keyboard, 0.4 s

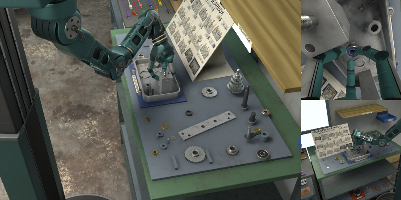R 38 1017 1292, 0 100 0, -72 0 69, 27, tips 0 -22 153, 18 10 152, -19 11 153. Base. Camera 1941, -1 66 75, 100 1 0

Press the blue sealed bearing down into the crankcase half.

> d2 f2 s2 x10 thumb 0 3 -1 index -4 -2 -1 middle 4 -2 -2
